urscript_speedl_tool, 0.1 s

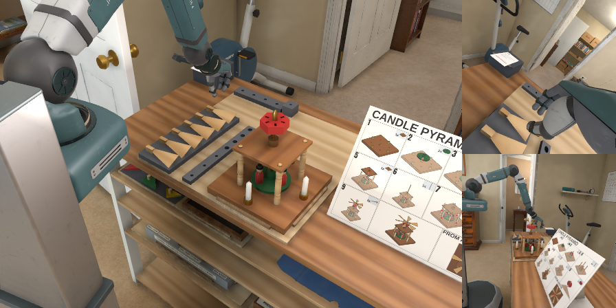R -45 701 1186, -5 99 14, 61 -8 79, 23, tips 15 28 124, 24 66 125, 7 66 125. Base. Camera 843, 0 63 78, 100 1 0

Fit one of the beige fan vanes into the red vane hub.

speedl(in_tool([0.115, 0.057, 0.173, 0.10, 0.27, 0.14]), a=5)
rq_move(195)
set_thumb([0.000, 0.000, 0.000])
set_index([0.000, 0.000, 0.000])
set_middle([0.000, 0.000, 0.000])
set_base([0.000, 0.000, 0.00])
